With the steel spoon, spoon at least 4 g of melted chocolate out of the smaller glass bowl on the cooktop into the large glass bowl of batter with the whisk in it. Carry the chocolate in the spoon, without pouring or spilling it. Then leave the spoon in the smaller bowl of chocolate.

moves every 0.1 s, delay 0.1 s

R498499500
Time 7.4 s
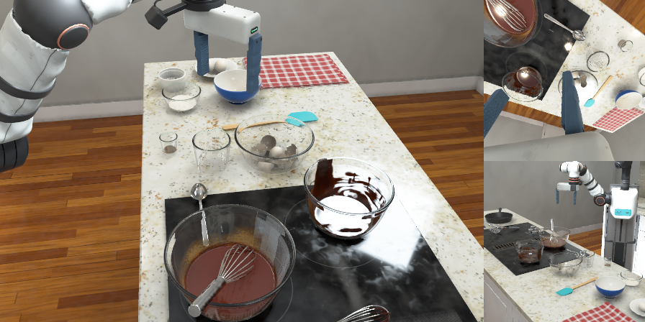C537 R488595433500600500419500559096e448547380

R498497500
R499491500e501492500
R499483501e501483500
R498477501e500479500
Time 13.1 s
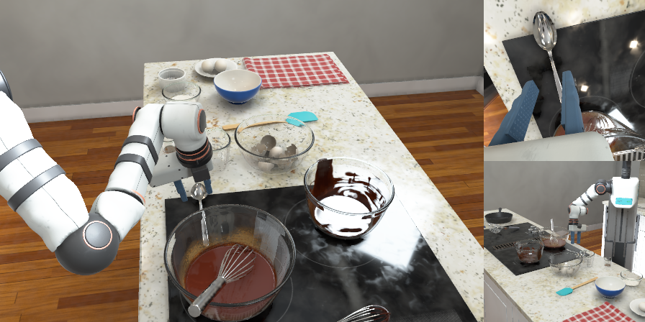C537 R486663429510597521596485522038e449622357

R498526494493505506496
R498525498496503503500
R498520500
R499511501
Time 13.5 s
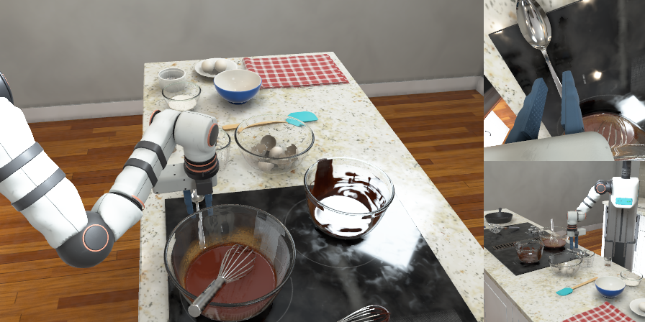C537 R485673427502599511599496516028e443632368

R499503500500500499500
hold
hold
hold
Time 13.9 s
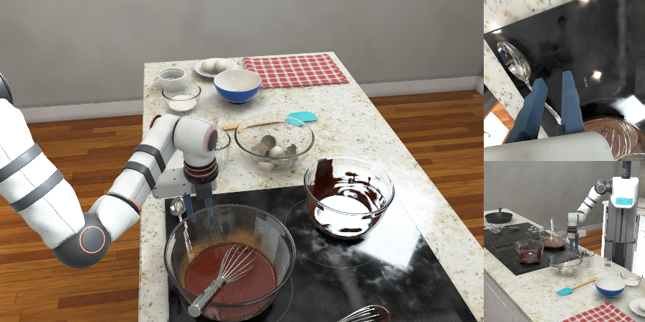C537 R485675426503599511599495516028e441634369

R499500501
R496498498499499498500
R491495491499498494500
R484492483498496490500
R477489476496494486500
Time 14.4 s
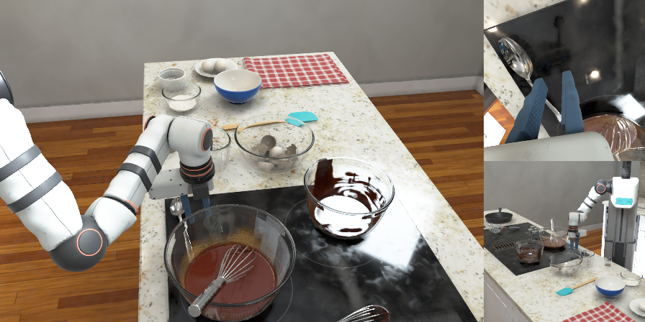C537 R484674425507599510598491517028e440633366

R479494479496494487500
R489506489498496492500
R497511497
R500507501
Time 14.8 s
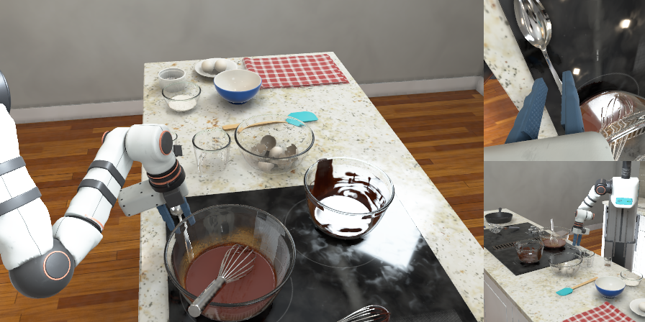C537 R476672416524597508593475526028e431633355

R500502501
hold
hold
hold
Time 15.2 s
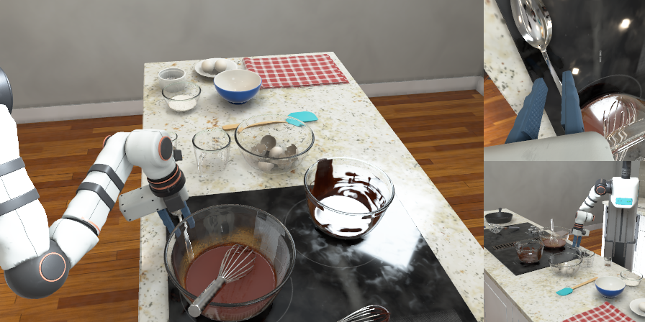C537 R477674416524597507593475526028e429634355

hold
R499500503
hold
hold
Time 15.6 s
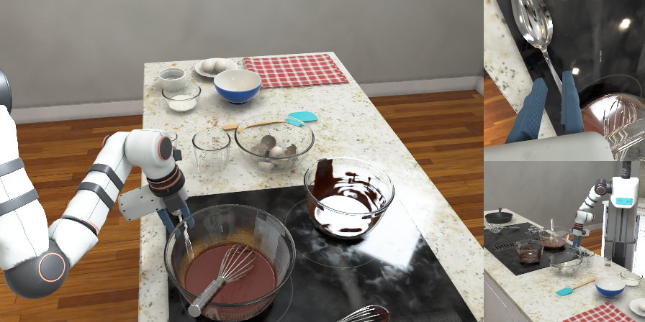C537 R476674416524597507593475526028e429635356

hold
R500505500500501498500
R501511500500501496500
R501512500500500497500
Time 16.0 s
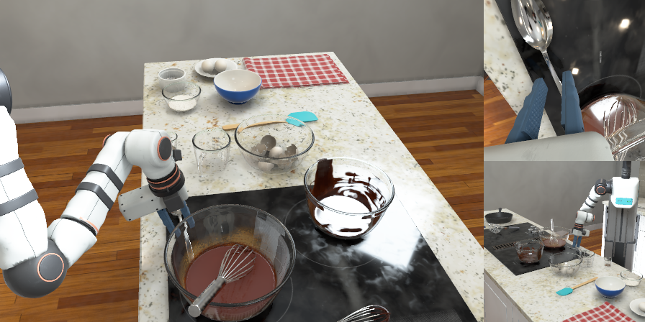C537 R477674416524597507593475526028e427636357

R500510500500500498488
R498506500
R497506500500500500472
hold
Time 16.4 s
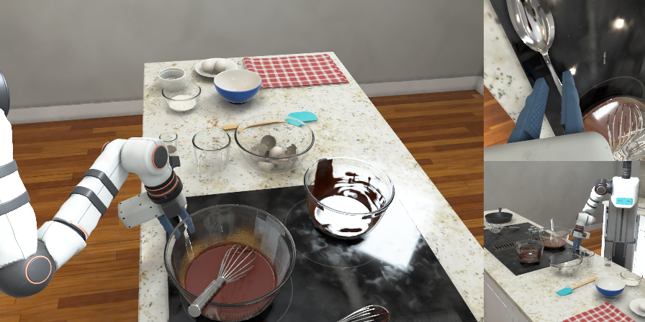C537 R476678416528596507592471525025e422638359

hold
R500502501
R499501502
R495495507
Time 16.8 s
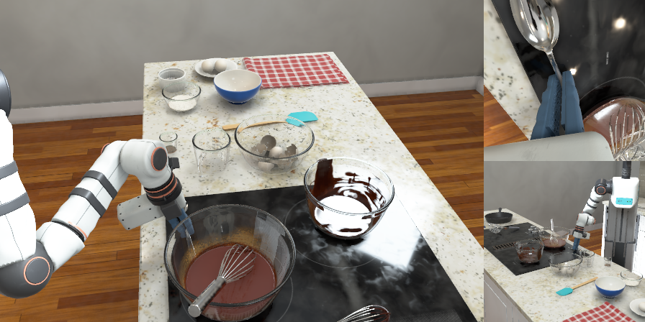C537 R476679416528596507592471525007e421638358

R493487515499498500500
R498481524495489497500
R504479531490479495500
R510478536485471494500
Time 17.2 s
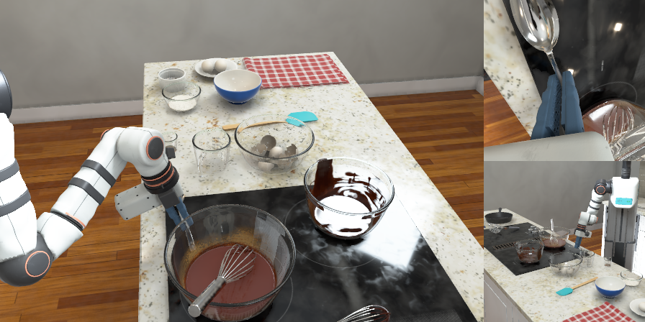C537 R475674422529595507589470533007e416643370

R515477538482465493500
R520476534479460493500
R525475527478456494500
R530476516478453497500
